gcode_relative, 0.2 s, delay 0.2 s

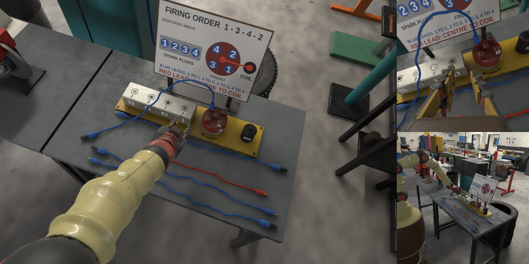R 743 97 178, 78 5 -63, -11 -97 -21, 31. Base. Camera 323 -82 993, 46 13 -88, 39 -92 7

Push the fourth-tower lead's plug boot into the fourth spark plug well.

G91 G1 X-10.7 Y36.0 Z-2.3 A5.0 B6.4 C-0.1 S31.5
